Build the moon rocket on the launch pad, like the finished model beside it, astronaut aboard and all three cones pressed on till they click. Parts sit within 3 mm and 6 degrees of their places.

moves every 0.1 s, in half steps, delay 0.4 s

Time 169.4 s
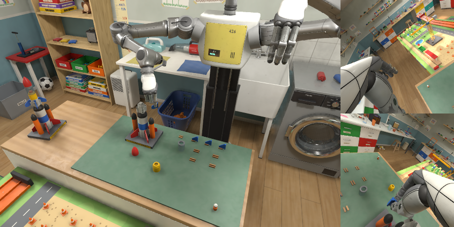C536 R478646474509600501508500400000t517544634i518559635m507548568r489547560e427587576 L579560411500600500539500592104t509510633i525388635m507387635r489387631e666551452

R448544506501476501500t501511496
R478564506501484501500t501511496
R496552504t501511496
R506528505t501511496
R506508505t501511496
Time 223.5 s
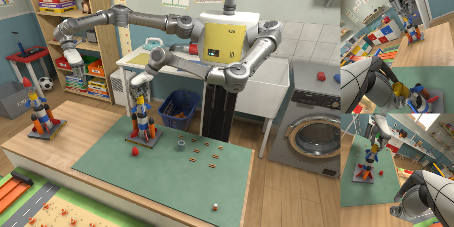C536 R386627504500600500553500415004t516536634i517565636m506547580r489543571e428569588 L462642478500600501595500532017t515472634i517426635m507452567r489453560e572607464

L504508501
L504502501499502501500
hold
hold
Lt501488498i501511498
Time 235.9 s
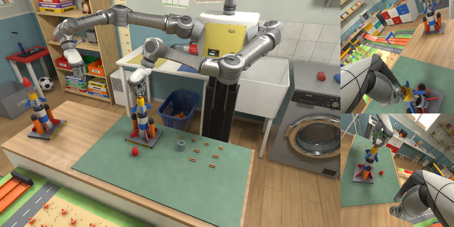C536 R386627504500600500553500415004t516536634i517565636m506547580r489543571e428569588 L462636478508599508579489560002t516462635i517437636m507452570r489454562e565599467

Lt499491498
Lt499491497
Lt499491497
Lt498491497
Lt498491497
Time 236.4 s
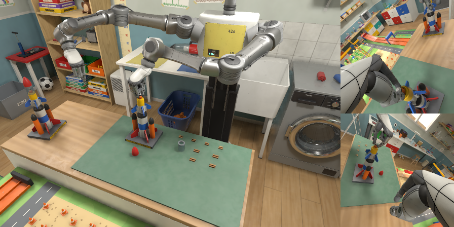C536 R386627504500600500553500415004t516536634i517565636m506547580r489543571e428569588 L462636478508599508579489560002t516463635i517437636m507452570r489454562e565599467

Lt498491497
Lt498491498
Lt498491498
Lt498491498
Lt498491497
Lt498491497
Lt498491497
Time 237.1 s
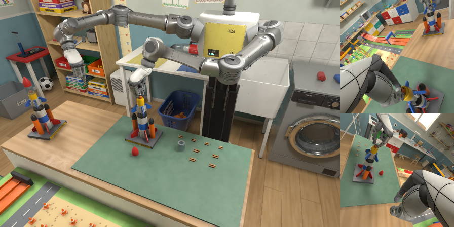C536 R386627504500600500553500415004t516536634i517565636m506547580r489543571e428569588 L462636478508599508579489560002t516463634i517437636m507452570r489454562e565599467

Lt498491497
Lt498491497
Lt498491497
Lt498491498
Lt498491498
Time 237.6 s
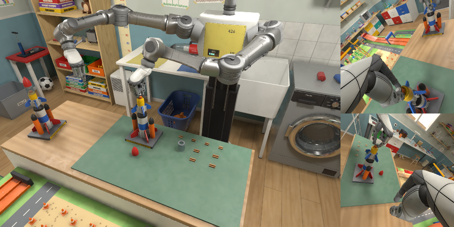C536 R386627504500600500553500415004t516536634i517565636m506547580r489543571e428569588 L462636478508599508579489560002t516463635i517437636m507452570r489454562e565599467

Lt498491498
Lt498491497
Lt498491497
Lt498491497
Lt498491497
Lt498491497
Lt498491497
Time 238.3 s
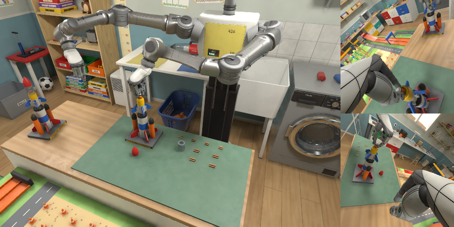C536 R386627504500600500553500415004t516536634i517565636m506547580r489543571e428569588 L462636478508599508579489560002t516463635i517437636m507452570r489454562e565599467

Lt498491498
Lt498491498
Lt498491498
Lt498491497
Lt498491497
Lt498491497
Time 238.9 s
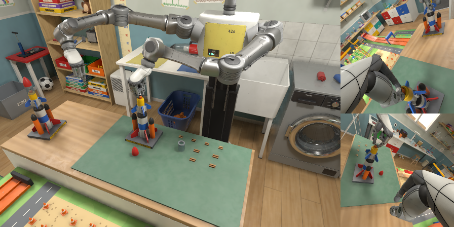C536 R386627504500600500553500415004t516536634i517565636m506547580r489543571e428569588 L462636478508599508579489560002t516463635i517437636m507452570r489454562e565599467

Lt498491497
Lt498491497
Lt498491498
Lt498491498
Lt498491498
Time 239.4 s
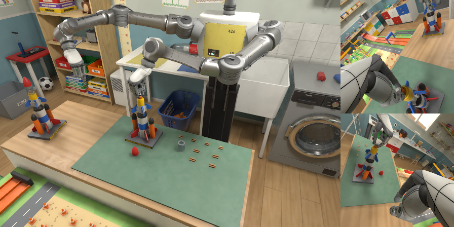C536 R386627504500600500553500415004t516536634i517565636m506547580r489543571e428569588 L462636478508599508579489560002t516463634i517437636m507452570r489454562e565599467

Lt498491497
Lt498491497
Lt498491497
Lt498491497
Lt498491497
Ri500501500 Lt498491497
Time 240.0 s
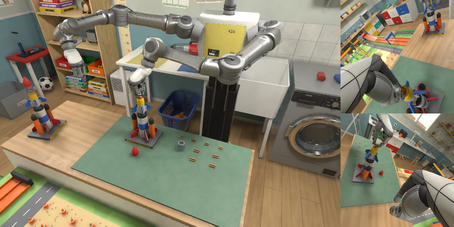C536 R386627504500600500553500415004t516536634i517565636m506547580r489543571e428569588 L462636478508599508579489560002t516463635i517437636m507452570r489454562e565599467

Rt499493501i500510501m500500507 Lt498491498
Rt496478503i500525503m499508529 Lt498491498
Rt494464501i503536501m499535549 Lt498491498
Rt494463497i507534497m500558544 Lt498491497
Rt496475496i508521496m500555523 Lt498491497
Rm502530504 Lt498491497
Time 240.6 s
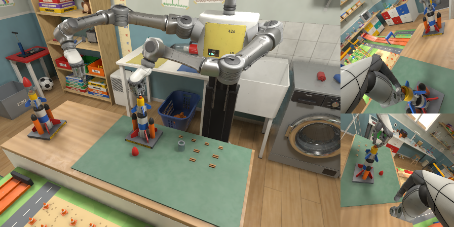C536 R386627504500600500553500415011t515532635i517571637m506546585r489543571e428569588 L462636478507599508579489560002t516463635i517437636m507452570r489454562e565599467

Rm501513500 Lt498491497
Lt498491497
Lt498491497
Lt498491498
Lt498491498
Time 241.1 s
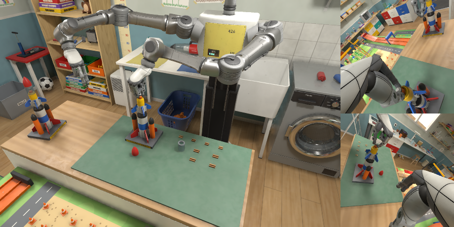C536 R386627504500600500553500415103t509490633i525610636m506609635r489543571e428569588 L462636478508599508579489560002t516463635i517437636m507452570r489454562e565599467

Lt499494499i501505499
Lt500499500i500501500
Lt500500499i500499500
Lt500501499
hold
Lt500501500i500499500
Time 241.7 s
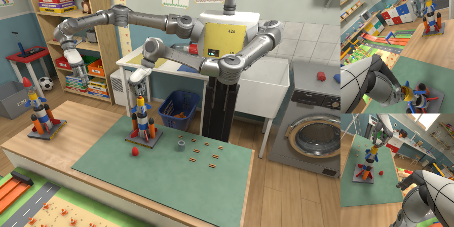C536 R386627504500600500553500415104t509490633i525610636m507613636r489543571e428569588 L462636478507599508579489560002t516463635i517437636m507452570r489454562e565599467

Lt499504500i499496499
Lt499506500i499492499m500500502r500501503
Lt499504500i499494500r500501506
Li500497500m500502505r500501506
R504492501t501506501i501500500m500497500 L503494503m500501504r500501505
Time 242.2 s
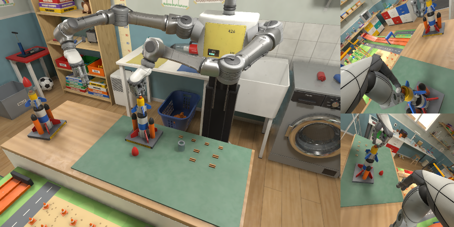C536 R386627504500600500553500415104t509490633i525610636m507613636r489543571e428569588 L462636478508599508579489560005t516465634i517435636m507452570r489454562e565599467

R508476500t501509501i500497500m500494500 L503482503i500501500r500501504
R520458497t502511501i500493500m500491500 L511466497m499500502e498476496
R546446486t502510500i500493499m500490500 L535454486m499500502
R574446473500502500500t502510500m500489499 L561452472m500500502
R599466464500504500500t502510500i500495499m500489500 L589462460499498501500m500500502
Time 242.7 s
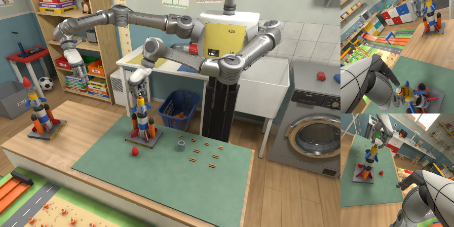C536 R386627504500600500553500415104t509491633i525610636m507612636r489543571e428569588 L462636478508599508579489560013t515470634i516429635m507453574r489455568e565599467

R610490458t502511500i500493500m500490500 L603476451m500500502
R613508458499504499500t502511500i500490500m500490500 L609488448500498500500m500500502
R610516458t501503500i500490500m500490500e501496499 L606494448500498500500m500500502e593510450
R608520461499504499500t500502500i500490500m500495500e500496492 L607496450m500499502
R609518460t500502500i500495500m500496500 L607494450499498499500
